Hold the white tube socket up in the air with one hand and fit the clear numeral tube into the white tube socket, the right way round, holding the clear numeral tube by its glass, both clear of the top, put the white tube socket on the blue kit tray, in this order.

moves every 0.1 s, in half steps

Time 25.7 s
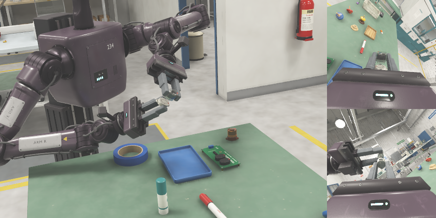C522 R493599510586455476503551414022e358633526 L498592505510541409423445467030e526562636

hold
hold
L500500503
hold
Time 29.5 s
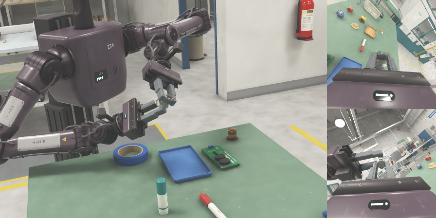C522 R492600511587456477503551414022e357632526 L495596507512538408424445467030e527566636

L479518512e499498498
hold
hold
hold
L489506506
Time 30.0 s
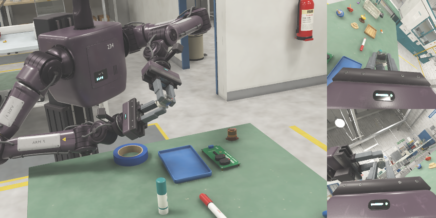C522 R492600511587456477503551414022e357632526 L494597507511538408423445467030e526565636

L495500504503504500500
L501494502
L504492499500502500500
L506492501
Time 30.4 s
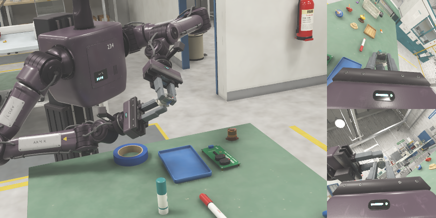C522 R493599510586455476502551414022e358633526 L495596506510539408423445468030e526565636

L506492501
hold
L504494502
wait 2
L500498503500500500500
hold
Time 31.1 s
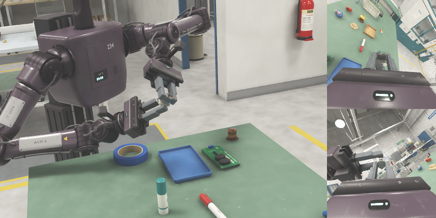C522 R493599510586455476502551414022e358633525 L495595506510540409423445468030e526565636

hold
hold
L500498503
hold
hold
hold
hold
L500498503500500500512
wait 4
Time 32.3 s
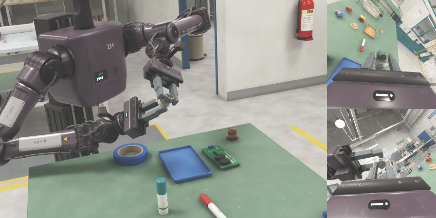C522 R493599510586455476503551414022e358633526 L495595506510540409423445468042e526565636

L498498504
L500498503501502502500
L501496502507504502500
L503498500515508506500
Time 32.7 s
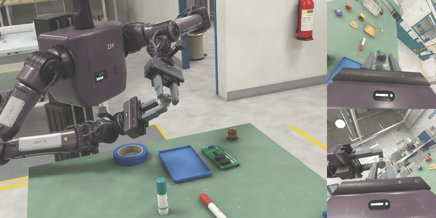C522 R493599510586455476503551414022e358633526 L495595506507543410423445468042e526564636

L501500502520514509500
L498502504526518510500
L498500504527520512500
L495500504527518512500
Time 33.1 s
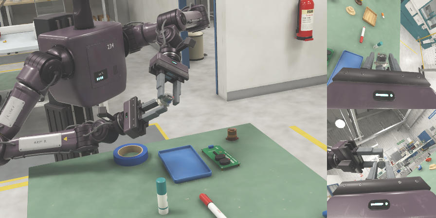C522 R493599510586455476503551414022e358633526 L495596506491559420423445467042e524562633

L497500505527518509500
L497500505527518509500
L499500506527518512500
L499500506527518512500e462470459
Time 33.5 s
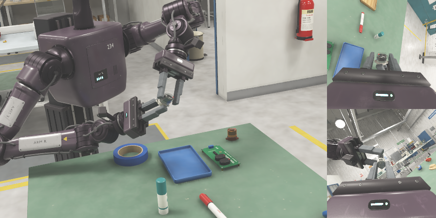C522 R493599510586455476503551414022e358633526 L495596506476573436424445466042e520558626

L498498507526518510500
L498498507525516508500
L497500505518512506500
L498498504511508504500
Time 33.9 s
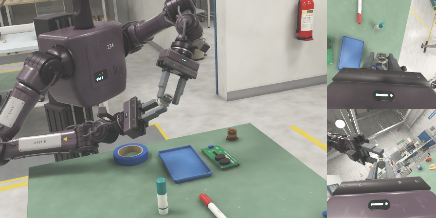C522 R493599510586455476503551414022e358633526 L494596507465580452423446466042e510552617

L499498506
hold
hold
L500498503500500500460
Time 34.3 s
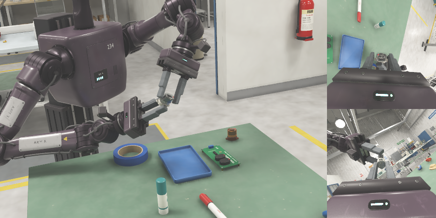C522 R493599510586455476503551414022e358633526 L495596507464581453423446466042e509551616

L500498503500500500460
L498500504500500500460
hold
hold
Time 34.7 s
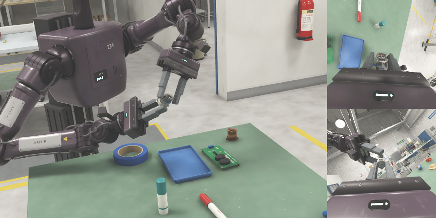C522 R493599510586455476503551414022e358633526 L495596507464581453423446466040e509551615

hold
L500498503497500500467
hold
L501498504500500500500
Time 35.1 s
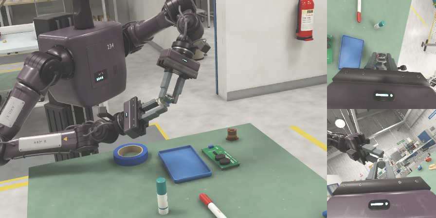C522 R493599510586455476502551414022e358633526 L495596507464580453423445466030e509552616

hold
hold
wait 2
R498498504500500500522
hold
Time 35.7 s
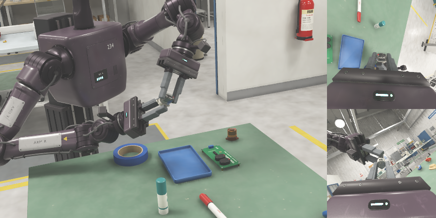C522 R493599510586456476502551414022e358633526 L495596507464580453423446466030e509551616

hold
hold
hold
hold
R494502505
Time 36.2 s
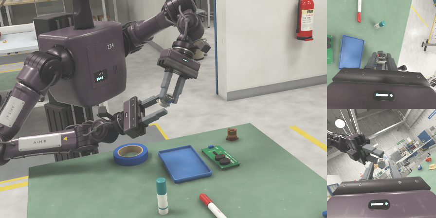C522 R493599510586455476502551414044e358633526 L495596507464580453423446466030e509551616

R483508508
R466516512 L499506506498500497500
R450524517 L502518509491500492500
R448524518 L506534513485502484500
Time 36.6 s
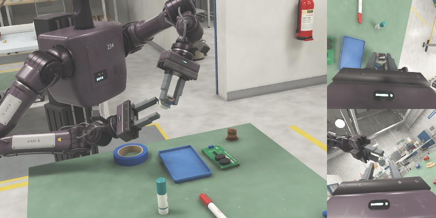C522 R486603512586456476502551414044e351628527 L495598507466580451422447468030e511553618

R460518517 L511550517480502478500
R477510510 L512560518477502475500
R491504505 L513562520478502472500
L513562520478502469500
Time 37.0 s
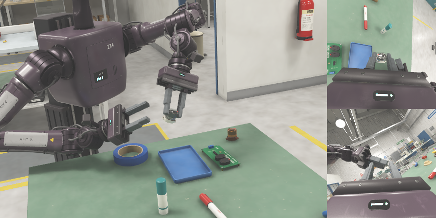C522 R481606514586456476502551414044e346625529 L498611511481577439412459476030e521560628

L512562518478502469500e525524534
L511562520481500469500e518520526
L512560521481500469500e517522525
L515560522482500468500
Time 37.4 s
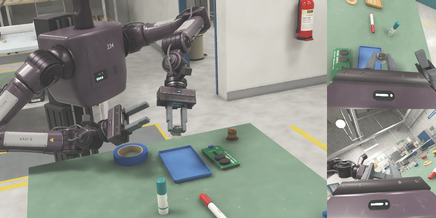C522 R480606514586455476502551414044e345624529 L500625514498569428404478482030e526565635

L513560520484498467500
L509552518485498471500
L507540515490500477500
L507524512493500485500
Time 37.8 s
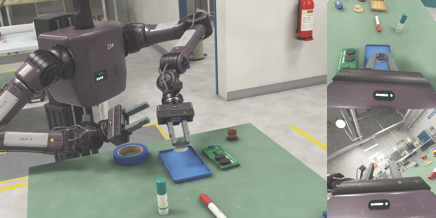C522 R480606514586456476502551414044e346625529 L503636518512560421402498483030e528570637

hold
hold
hold
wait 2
L498496501
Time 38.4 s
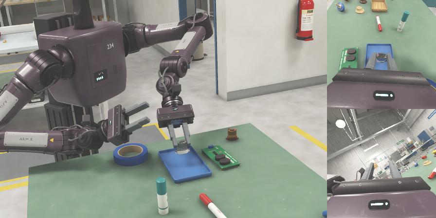C522 R480606514586455476502551414044e346625529 L503638518514559421402500483030e528571637

hold
hold
hold
L500508503
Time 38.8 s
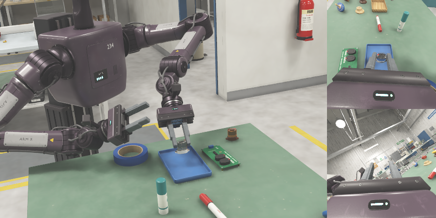C522 R480606514586455476502551414044e346625529 L503637518514559420402500483030e528571637

L500518503e498506491
L498530501e498510491
L500536503e499516493
L500532503
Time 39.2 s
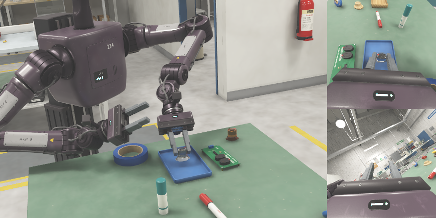C522 R480606514586456476502551414044e346625529 L503645518514559421402500483030e528573636

L500522503
L498512504
L498506504
hold
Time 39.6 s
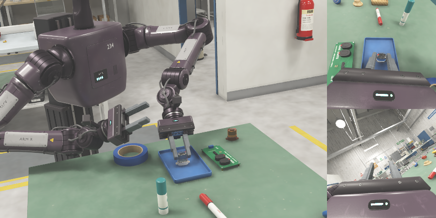C522 R480606514586455476502551414044e346625529 L503647518514559420402500483030e528575635

hold
R500498503 L500498503500500500526
hold
hold
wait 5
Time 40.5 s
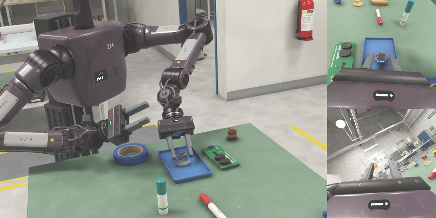C522 R480606514586455476502551414044e346625529 L503647518514559421402500483050e528576635

hold
hold
hold
L498490507
L498480514
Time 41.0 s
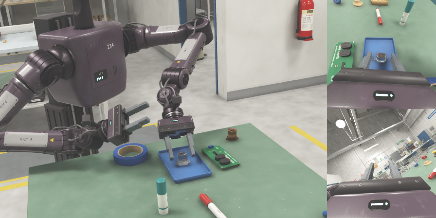C522 R480606514586456476502551414044e346625529 L503647518514559421402500483056e528575636

L497466522
L495454529
L493442533e504464530
L495436535e501460530
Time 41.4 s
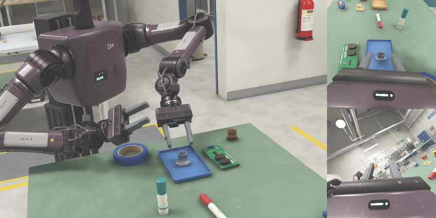C522 R480606514586455476502551414044e346625529 L502637524514559420402500483056e529570641

L496446527
L497462518
L500480510
hold
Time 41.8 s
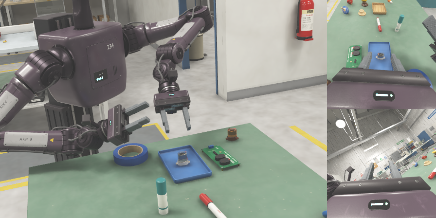C522 R480606514586455476502551414044e346625529 L501629528514559420402500483056e529565646

L498498501
hold
hold
hold
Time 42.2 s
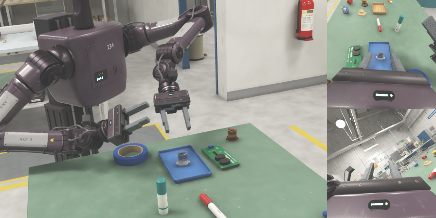C522 R480606514586455476502551414044e346625529 L501629528514559421402500483056e529565646

hold
hold
hold
hold
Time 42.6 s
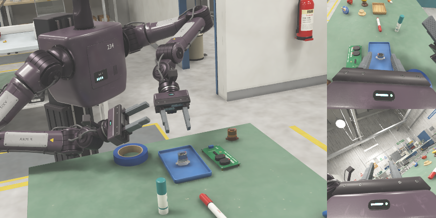C522 R480606514586455476502551414044e346625529 L501629528514559421402500483056e529565646

hold
hold
hold
hold
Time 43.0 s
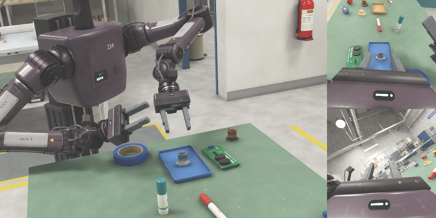C522 R480606514586455476502551414044e346625529 L501629528514559421402500483056e529565646

done
